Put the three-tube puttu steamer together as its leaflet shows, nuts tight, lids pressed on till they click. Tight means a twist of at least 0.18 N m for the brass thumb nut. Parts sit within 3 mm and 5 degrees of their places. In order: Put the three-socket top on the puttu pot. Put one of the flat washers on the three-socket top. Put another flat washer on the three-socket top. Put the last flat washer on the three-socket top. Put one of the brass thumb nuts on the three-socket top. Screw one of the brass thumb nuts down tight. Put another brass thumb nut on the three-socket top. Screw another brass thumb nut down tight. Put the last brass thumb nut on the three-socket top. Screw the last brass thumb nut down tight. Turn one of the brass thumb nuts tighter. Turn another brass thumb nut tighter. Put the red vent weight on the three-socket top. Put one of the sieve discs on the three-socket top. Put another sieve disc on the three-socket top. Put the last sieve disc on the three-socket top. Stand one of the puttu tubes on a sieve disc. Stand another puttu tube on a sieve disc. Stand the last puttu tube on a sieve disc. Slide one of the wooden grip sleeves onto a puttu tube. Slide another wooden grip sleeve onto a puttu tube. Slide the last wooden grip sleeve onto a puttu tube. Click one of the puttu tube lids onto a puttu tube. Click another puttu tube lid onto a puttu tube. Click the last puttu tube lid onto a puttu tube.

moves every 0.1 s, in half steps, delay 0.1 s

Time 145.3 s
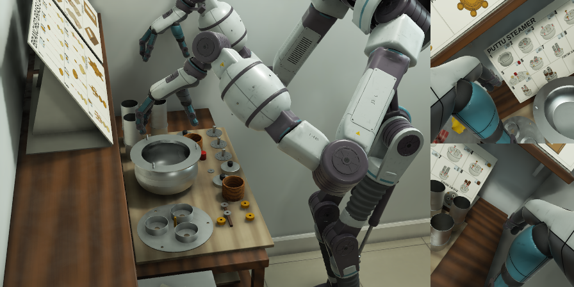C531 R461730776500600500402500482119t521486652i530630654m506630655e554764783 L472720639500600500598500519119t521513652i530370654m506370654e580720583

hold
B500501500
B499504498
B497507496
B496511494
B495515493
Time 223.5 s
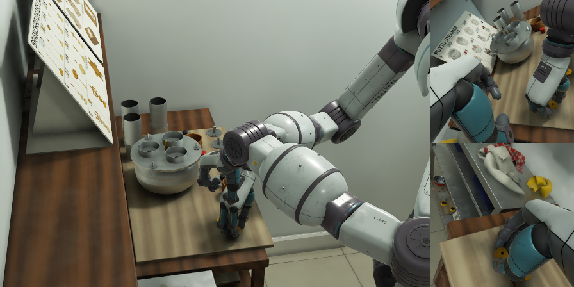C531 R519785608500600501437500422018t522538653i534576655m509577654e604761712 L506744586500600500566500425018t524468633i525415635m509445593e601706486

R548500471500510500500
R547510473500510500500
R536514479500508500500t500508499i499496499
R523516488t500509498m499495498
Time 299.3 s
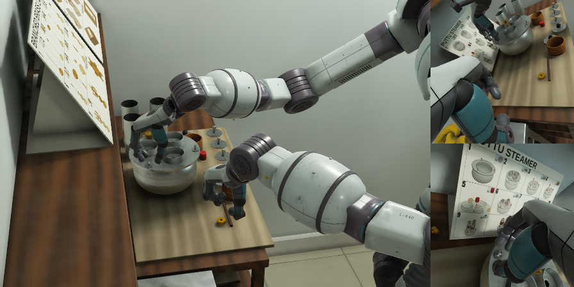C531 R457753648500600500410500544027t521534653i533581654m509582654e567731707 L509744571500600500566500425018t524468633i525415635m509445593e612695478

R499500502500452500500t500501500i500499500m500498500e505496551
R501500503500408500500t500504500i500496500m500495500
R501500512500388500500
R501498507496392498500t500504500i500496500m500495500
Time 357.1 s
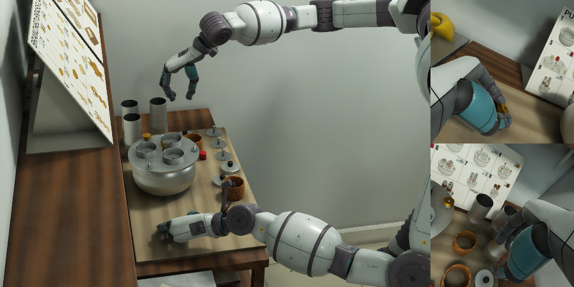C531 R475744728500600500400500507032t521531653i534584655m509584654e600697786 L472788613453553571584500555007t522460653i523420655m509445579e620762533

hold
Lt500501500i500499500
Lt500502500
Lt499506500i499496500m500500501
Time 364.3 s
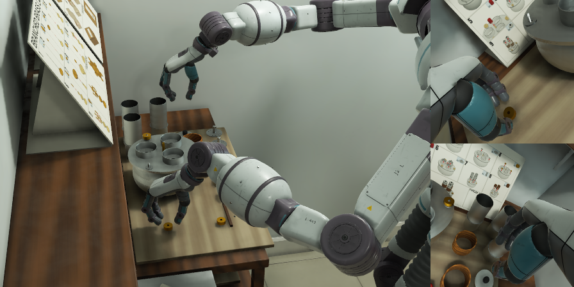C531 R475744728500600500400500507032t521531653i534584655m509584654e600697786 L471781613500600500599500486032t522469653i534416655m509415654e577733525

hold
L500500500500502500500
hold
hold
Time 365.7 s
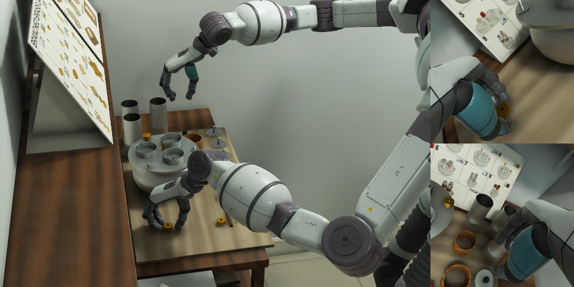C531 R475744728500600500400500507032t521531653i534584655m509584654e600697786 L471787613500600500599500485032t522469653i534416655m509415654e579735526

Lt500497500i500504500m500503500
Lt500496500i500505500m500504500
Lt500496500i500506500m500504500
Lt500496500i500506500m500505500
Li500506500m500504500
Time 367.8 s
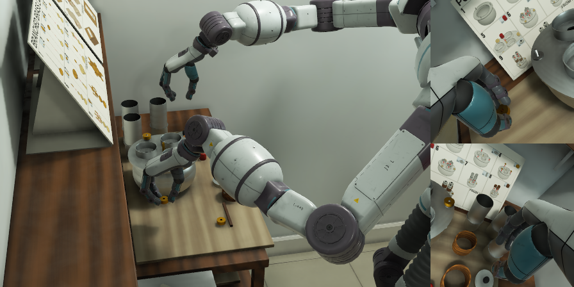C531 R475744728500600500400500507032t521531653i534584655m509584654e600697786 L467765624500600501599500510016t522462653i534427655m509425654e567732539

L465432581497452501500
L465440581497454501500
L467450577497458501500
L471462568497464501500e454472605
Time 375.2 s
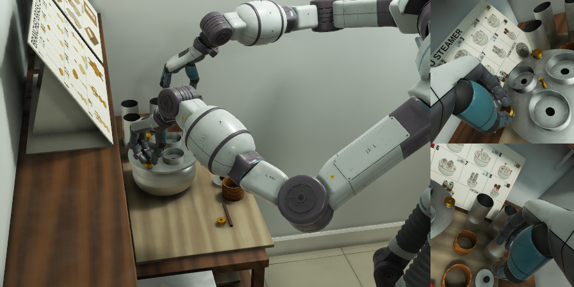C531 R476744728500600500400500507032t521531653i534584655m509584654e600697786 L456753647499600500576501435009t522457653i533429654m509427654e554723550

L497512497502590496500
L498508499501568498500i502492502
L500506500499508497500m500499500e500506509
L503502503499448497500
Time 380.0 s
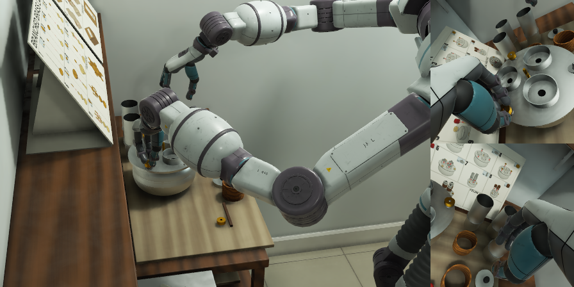C531 R476744728500600500400500507032t521531653i534584655m509584654e600697786 L456753647499600500544500410009t522457653i534427655m509428654e550717551

L501498503501448498500m501490504e535564525
L505500502501412498500e542574524
L504500502500402500500
L501502503497400501500m500498501
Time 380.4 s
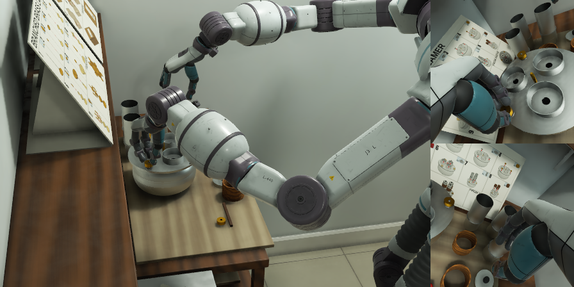C531 R476744728500600500400500507032t521531653i534584655m509584654e600697786 L457752647501600501580500440013t522457653i534427655m510419658e556728555

L501502507497396501500m500505498
L499500506497388501500m500507497
L501506507497380501500
L501510507495376502500
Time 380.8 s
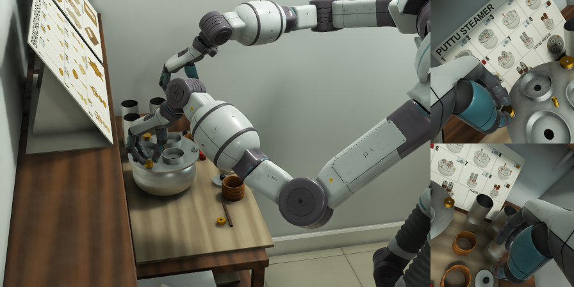C531 R475744728500600500400500507032t521531653i534584655m509584654e600697786 L456753647501600502599499512010t522457653i534427655m510425655e558735569

L502512505495434502500m499501499
L501514503495528502500m499501500e503500470
L501516494496598500500e509494399
L502514490498620499500e508484387
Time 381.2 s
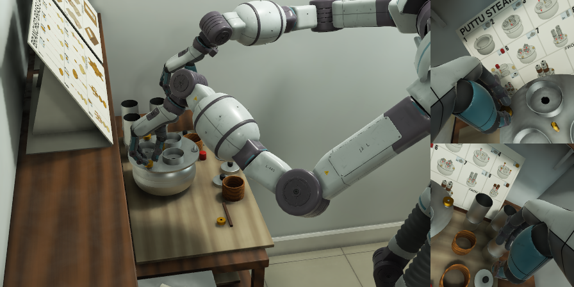C531 R476744728500600500400500507032t521531653i534584655m509584654e600697786 L456754648499600499599501512009t522457653i534427655m508429653e558735570

L503512493501616498500e505476403
L500510496503608497500m501496503
L499510497503602497500
L499508497503600497500m501495504
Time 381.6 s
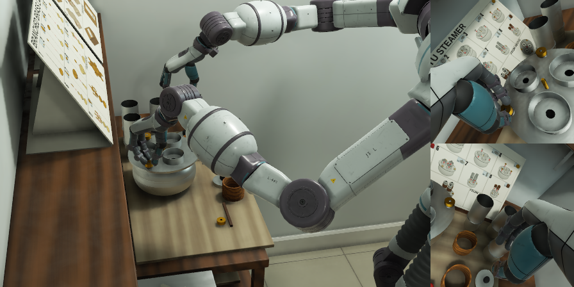C531 R476744728500600500400500507032t521531653i534584655m509584654e600697786 L456754647499600499580500440009t522457653i534426655m509430652e556728555

L499506497503598497500i499502500m501494504
L498502499503580497500m501493504e467456505
L499500502503516497500m501492504
L501498503501452498500i500502499
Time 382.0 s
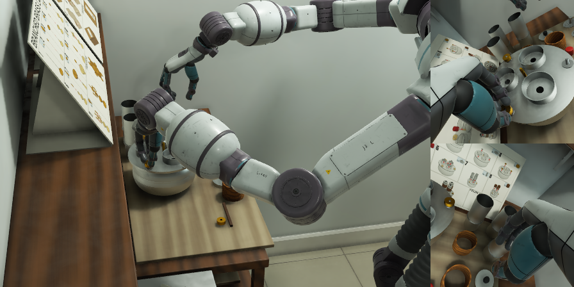C531 R475744728500600500400500507032t521531653i534584655m509584654e600697786 L456753647499600500545500411009t522457653i533427655m509428655e552721553

L505498502501416498500i500500499
L505498502500408500500i500499500m500494502
L503500503500404500500
L500502504499398502500m499502499
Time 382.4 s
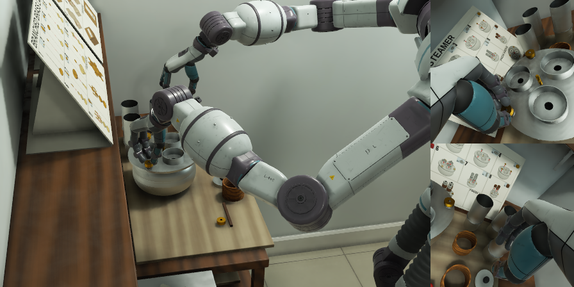C531 R476743728500600500400500507032t521531653i534584655m509584654e600697786 L457753647501600501588500452012t522457653i533427655m510421657e556727554

L499502506497390501500m499505498
L501504507497384501500m500505498e493524596
L501508507497376501500
L500512504495418502500m500501499
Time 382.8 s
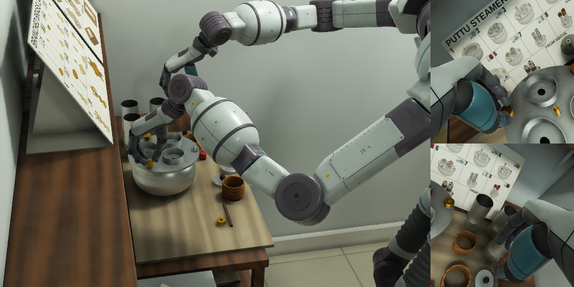C531 R475744728500600500400500507032t521531653i534584655m509584654e600697786 L456753648500600502596499529010t522457653i533427655m509427655e556732571

L503514503495510502500
L502516496496586500500e510492410
L503514493498616499500e510482386
L502512495501618498500e506474400
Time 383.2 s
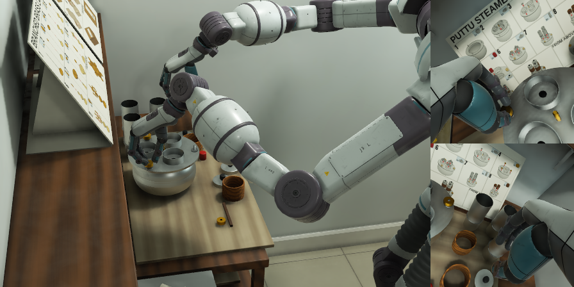C531 R476744728500600500400500507032t521531653i534584655m509584654e600697786 L457754648499600499600501496009t522457653i533427655m509430653e556730562

L500510496503610499500e500470423
L499510497503600497500m501496503
L499510497503596497500m501495503
L499506497503594497500i501502500
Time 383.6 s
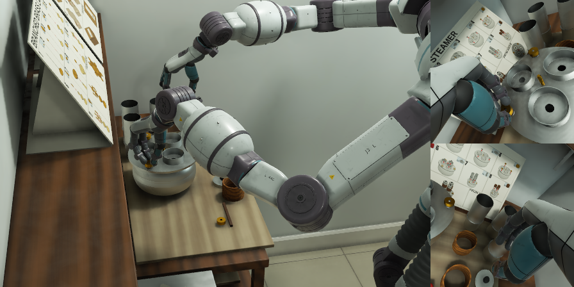C531 R475744728500600500400500507032t521531653i534584655m509584654e600697786 L456754647499600499572500431009t522457653i533426655m509430653e554723551

L499504497503592497500m501493504
L500500500502542496500i500502499
L501498503502476496500m500493503
L505498504501428498500
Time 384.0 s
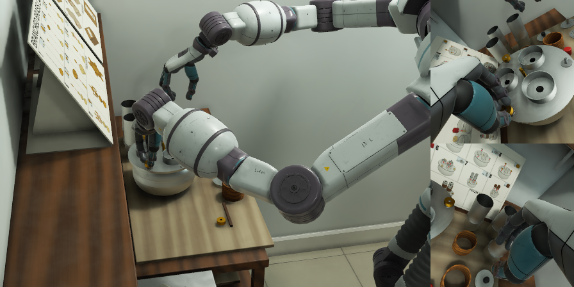C531 R475744728500600500400500507032t521531653i534584655m509584654e600697786 L456753647500600500550500413009t522457653i534427654m509427655e551719551

L504498502500412500500
L504498502499408502500i500499501
L502500505499406502500m500503499
L501502507499398502500m500504498
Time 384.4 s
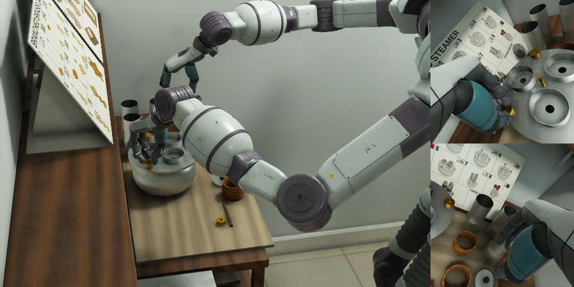C531 R475743728500600500400500507032t521531653i534584655m509584654e600697786 L457752647500600501591500459012t522457653i534427655m509423656e555725553

L501504507497390501500
L501506507497380501500
L501510507496378500500m500501500e486514628
L502510505496410500500e486502597
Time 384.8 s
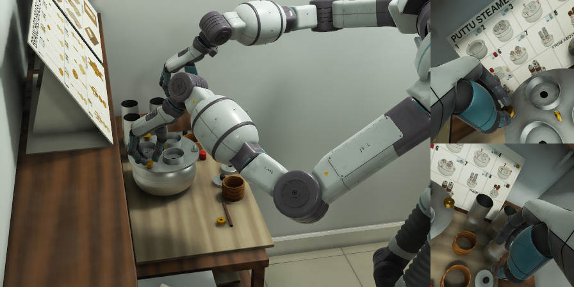C531 R475744728500600500400500507032t521531653i534584655m509584654e600697786 L457753648500600502593499537010t522457653i534427655m509427654e555731572

L500506504495458502500
hold
hold
hold
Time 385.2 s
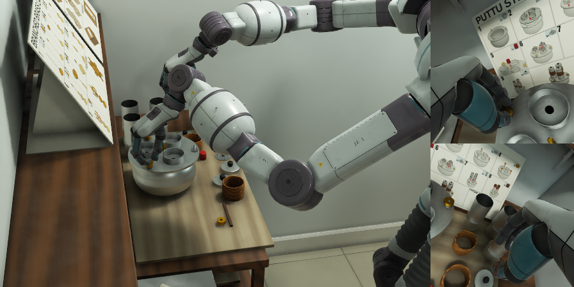C531 R475744728500600500400500507032t521531653i534584655m509584654e600697786 L456753648499600501585500553009t522457653i534427655m509428654e553731578

L501510498498550499500m500499501
L501512498499598497500
L502512492501622498500m500497502e517490376
L502510492503620499500e511476389
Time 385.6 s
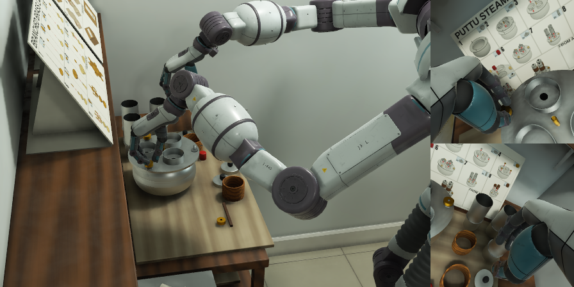C531 R476744728500600500400500507032t521531653i534584655m509584654e600697786 L457754648500600499600500504008t522457653i534427655m509431652e555730564

L499510493503610499500m500493504
L498510495503600497500i500501499m501492504
L497510497503594497500m501491504
L497506497503592497500m501490505
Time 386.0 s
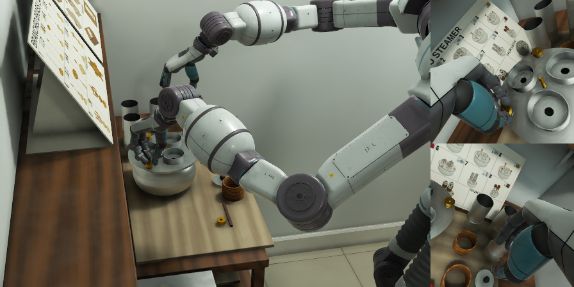C531 R476744728500600500400500507032t521531653i534584655m509584654e600697786 L457754647499600498578500437008t522457653i534426655m509431652e554723551

L497504497503590497500m501489505
L496502498503574497500i499501500m501489505
L498500504503512497500m501489504e504518520
L500498504503448499500i500501500e534566527
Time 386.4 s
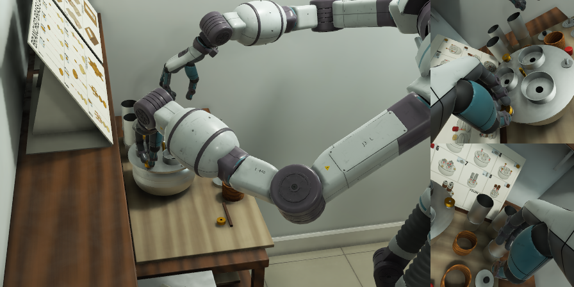C531 R475744728500600500400500507032t521531653i534584655m509584654e600697786 L456753647499600500545500411011t522457653i533426655m509424655e551719552

L505498502501412498500e544576524
L502494501499402502500m500504499
L501494503497400501500m499507498
L503504503497394501500m499507498
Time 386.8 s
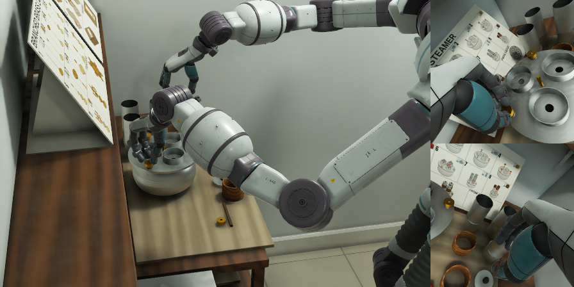C531 R475743728500600500400500507032t521531653i534584655m509584654e600697786 L457752647501600501589500455011t522457653i534427655m509423656e558731558

L501502507497388501500
L501506507497382503500m500501499
L500508509495376502500
L502512505495434502500
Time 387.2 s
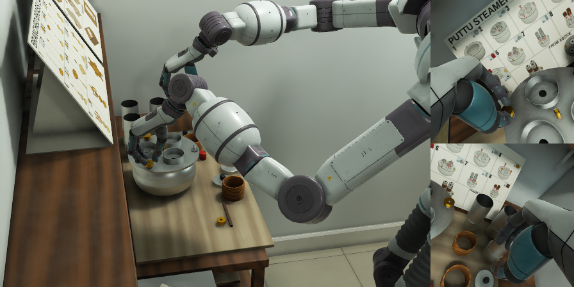C531 R475744728500600500400500507032t521531653i534584655m509584654e600697786 L456753648500600502594499533010t522457653i534427655m509427654e558736577

L503512503496528500500e503498470
L500514491496598500500e509494394
L501512489500618500500e507484384
L500510491503616499500m501496503
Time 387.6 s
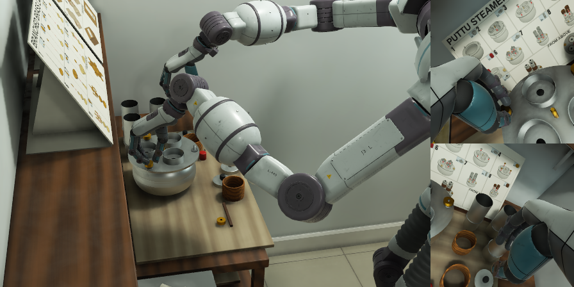C531 R476744728500600500400500507032t521531653i534584655m509584654e600697786 L457754648500600499600500491008t522457653i534427655m509431652e558734566

L498510495503608499500m501494504
L497510497503604499500m501493504
L497508497503600497500
L497504497503598497500m501491505
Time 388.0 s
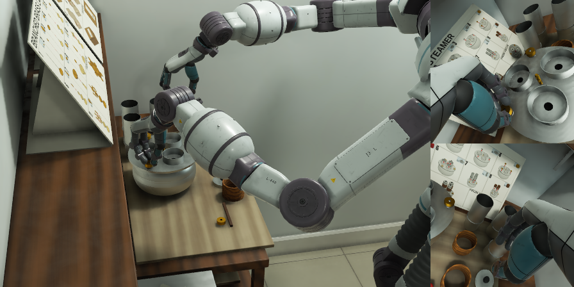C531 R476744728500600500400500507032t521531653i534584655m509584654e600697786 L456754647499600499569500427008t522457653i534426655m509431652e555727554

L496502498503580497500m500490505e467456505
L497498501503516497500i499501500m500490505
L501496503501452498500m500490504
L505498502501416498500
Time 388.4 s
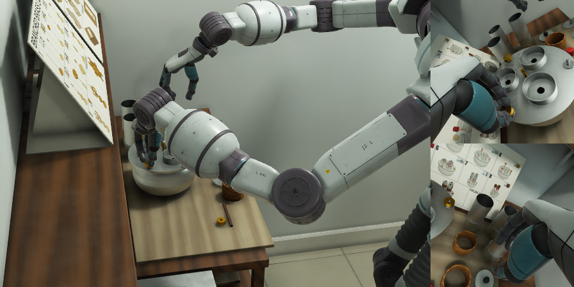C531 R475744728500600500400500507032t521531653i534584655m509584654e600697786 L456753647500600500555500417010t522457653i533427655m509425656e553723553

L504498502500406500500m501494502
L501500503500404500500m501497501
L502502505499398502500i501500500m500504498
L501502507497392501500m499506497
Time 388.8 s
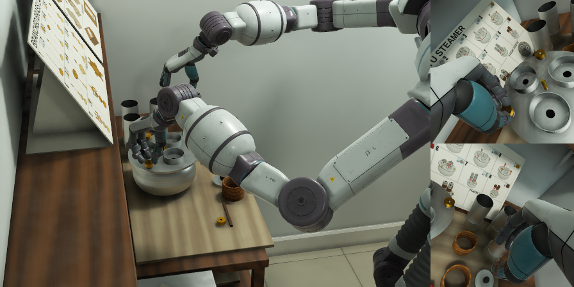C531 R475744728500600500400500507032t521531653i534584655m509584654e600697786 L457753647501600501595500469012t522457653i533427655m510421657e557730557

L501504507497384501500
L499506506496376500500m500503499e487512619
L502512505495416502500
L501514503495508502500
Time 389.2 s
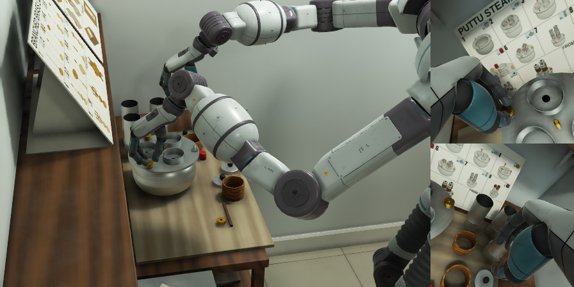C531 R475744728500600500400500507032t521531653i534584655m509584654e600697786 L457753649500600502591499541010t522457653i534427655m509427654e556733576

L502514496495586502500
L502512490498618499500e510484386
L502510490501618498500m500496503e505472397
L497508492503608499500m500494504e500466419
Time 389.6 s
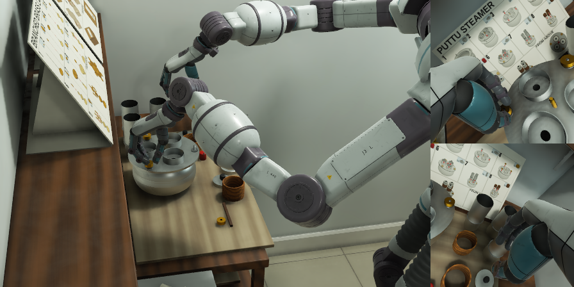C531 R476743728500600500400500507032t521531653i534584655m509584654e600697786 L457754648500600498597500475008t522457653i534426655m509431652e556730559

L497510497503600499500i499501499m500493504
L497508497503596497500i499502499m501492504
L497506497503594497500m501491504
L496504498503592497500m501490505
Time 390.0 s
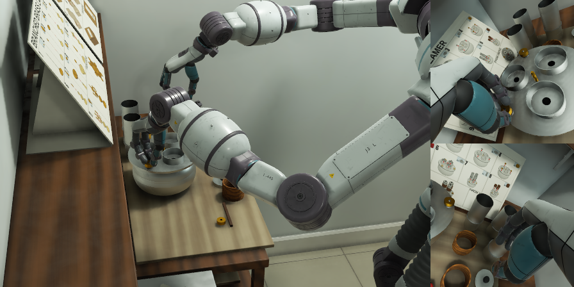C531 R476744728500600500400500507032t521531653i534584655m509584654e600697786 L457754647499600499560500420008t522457653i534426655m509430653e553722552

L497500501503544497500e475460493
L499498502503480497500m501490504
L502496501501432498500
L504498502500416500500
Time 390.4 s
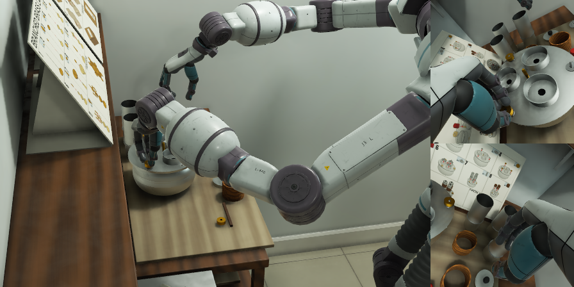C531 R475744728500600500400500507032t521531653i534584655m509584654e600697786 L456753647500600500560500420011t522457653i534427654m509424656e552718549

L503500503500412500500
L502500505500408500500m500504499
L501500507499400502500m499506498
L501502507497390503500m499506498e495526573
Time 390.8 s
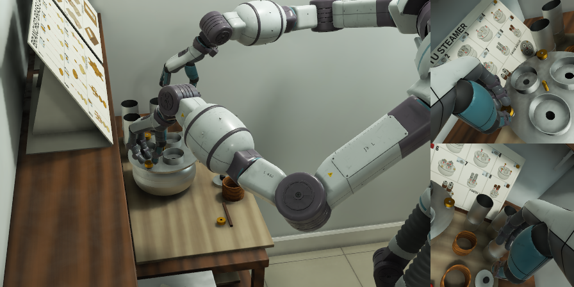C531 R475744728500600500400500507032t521531653i534584655m509584654e600697786 L457753647501600501596499472011t522457653i534427654m509424656e554725553

L501504507497382503500
L499508506497376501500m500501499
L502510505496402500500
L502508505495450502500
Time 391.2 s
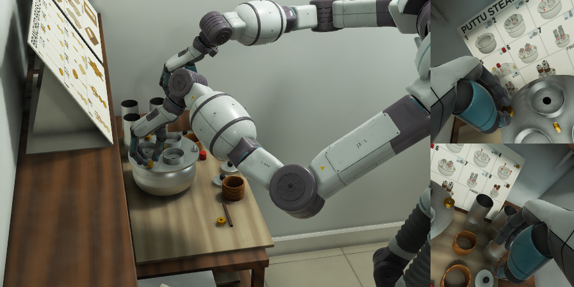C531 R475744728500600500400500507032t521531653i534584655m509584654e600697786 L457753648500600502588499548010t522457653i533427654m509427654e552729574

hold
hold
L501504498498500499500
L501506498499510497500m500499501
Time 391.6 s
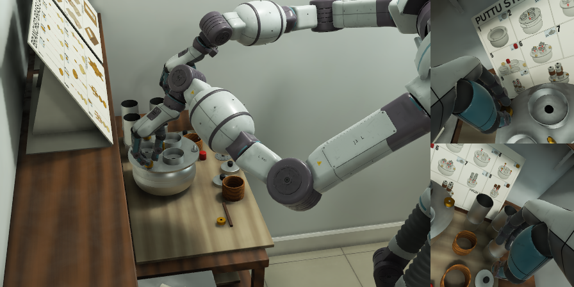C531 R475744728500600500400500507032t521531653i534584655m509584654e600697786 L457754648499600500585501553009t522457653i533427654m509428654e552729576

L501508498499554497500e507496437
L502512496500598500500e513490389
L502512492500620500500m501497502
L502510492503620499500i500499500
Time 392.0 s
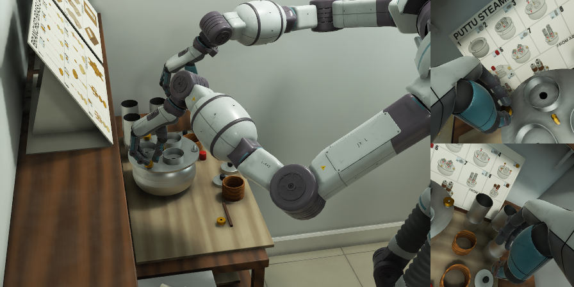C531 R476744728500600500400500507032t521531653i534584655m509584654e600697786 L457754648499600498600501501008t522457653i534427654m509431652e553726560

L499510493503610497500m501494504
L498510495503600497500i500501500m501493504
L497510497503594497500
L497508497503590497500i500502500m500492504
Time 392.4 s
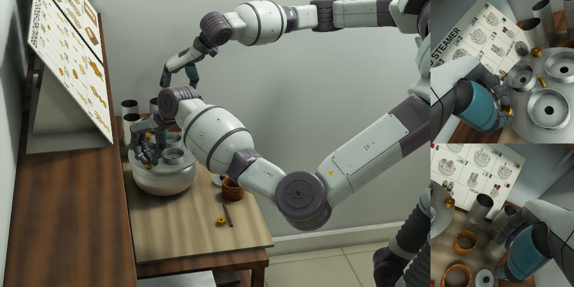C531 R476744728500600500400500507032t521531653i534584655m509584654e600697786 L457754647499600498576500435009t522457653i534426655m509430653e553720548

L496504498503590497500m500491505e473458501
L498502499503568497500m500491505
L499500502503506497500m501490505e508526521
L503498503501446498500m501491503e538576528
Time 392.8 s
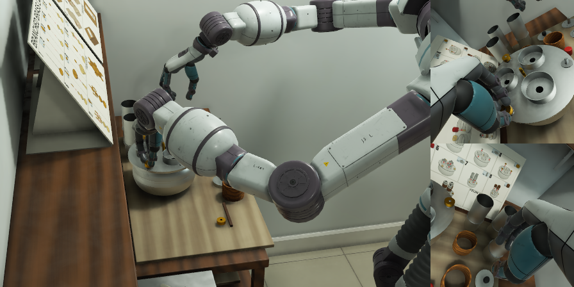C531 R475744728500600500400500507032t521531653i534584655m509584654e600697786 L456753647499600500545500411010t522457653i534427655m509426656e550716550

L505500504501414498500
L504500502500406500500
L501500503497404501500m500497501
L500502504497398501500m500504498
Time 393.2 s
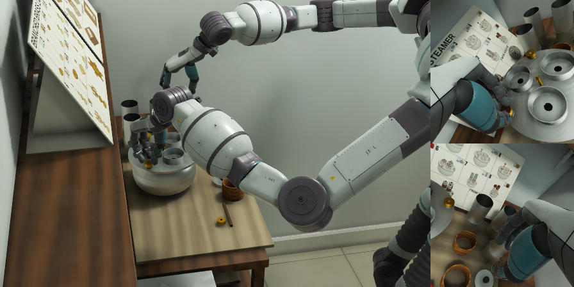C531 R475743728500600500400500507032t521531653i534584655m509584654e600697786 L457753647501600501589500454013t522457653i534427655m510420657e556728554

L499500506497390501500m500506497
L501504507497382501500m500506498
L500506509495376502500
L501512507495424502500
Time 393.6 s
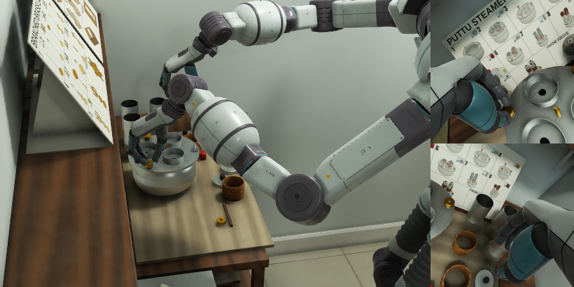C531 R475744728500600500400500507032t521531653i534584655m509584654e600697786 L457753648501600502595499531010t522457653i534427655m510426655e556734573

L501514503495518502500
L501516494497592501500m499500500e511494404
L502512490500618500500
L501510489501616498500m500495503
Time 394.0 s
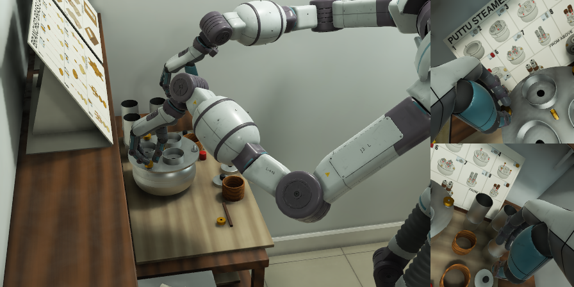C531 R476744728500600500400500507032t521531653i534584655m509584654e600697786 L457754648500600499600500493007t522457653i534427655m508431652e557732563

L499508493503608499500m500493504
L497508497503600499500
L495508496503596497500m501492504
L495504496503594497500m501491505
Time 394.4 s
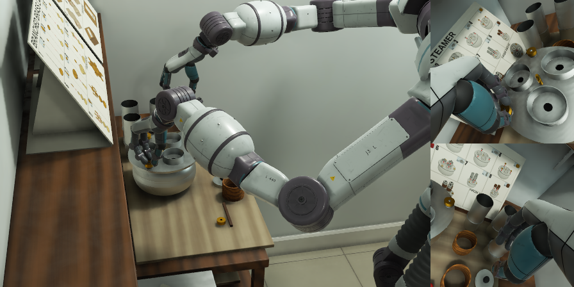C531 R476744728500600500400500507032t521531653i534584655m509584654e600697786 L457754647499600498571500430008t522457653i534426655m508431652e555725552

L497502497503588497500m501490505e466456507
L498500499503536499500m501490505e482470496
L499498502503470499500m501490504
L501496503501424498500m501491503
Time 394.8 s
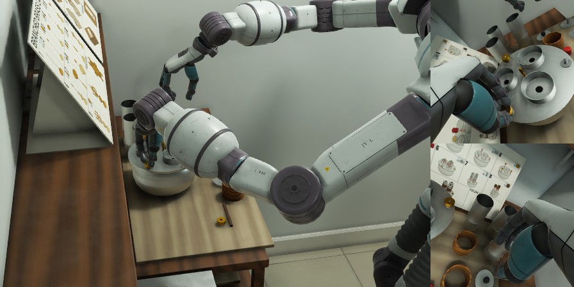C531 R475744728500600500400500507032t521531653i534584655m509584654e600697786 L456753647499600500551500414010t522457653i534427655m509426655e552719551

L504498502501412498500
L503500503500408500500
L500502504499406502500m500504499
L499500506499396502500m499507498
